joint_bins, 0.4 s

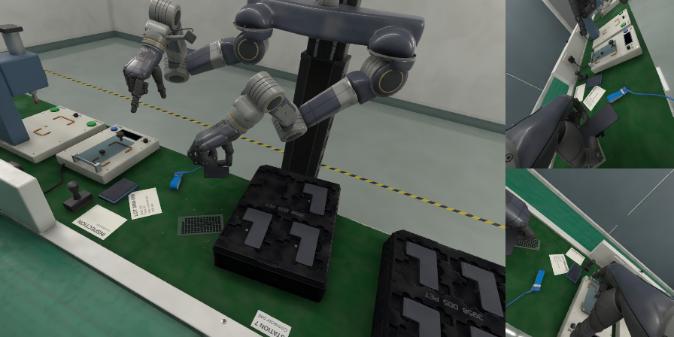R joints 75 70 -49 114 67 -101 20, 428 -348 206, 1 0 -100, 100 0 1, 72, tips 15 -12 123, 15 106 124, 6 44 74, -10 40 66, -22 39 59. L joints -60 56 43 87 -16 -97 -46, 491 -105 115, 8 3 -100, -52 85 -2, 19, tips 17 -23 107, 17 -69 108, 6 -45 63, -10 -43 56, -22 -41 51. Torso joints 447. Camera 992 221 563, -74 -31 -60, -44 89 9

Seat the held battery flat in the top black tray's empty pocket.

128 128 128 128 128 128 128 190 128 128 128 128 128 128 128 128 128 128 128 128 128 128 128 102 111 125 158 74 141 211 11 128 128 128 128 128 128 128 128 128 128 128 128 128 128 128 128
